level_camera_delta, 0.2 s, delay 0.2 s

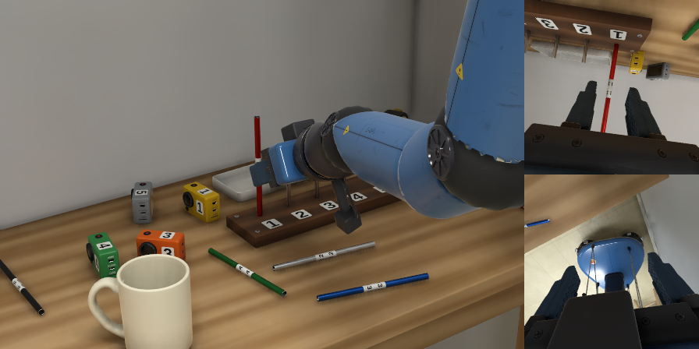R 358 383 951, 0 100 0, 95 0 30, 94. L 6 476 1067, -40 50 77, -89 0 -46, 40. Base. Camera 583, -1 41 91, 100 2 0

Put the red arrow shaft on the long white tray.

R500500501 L486505527500501500482
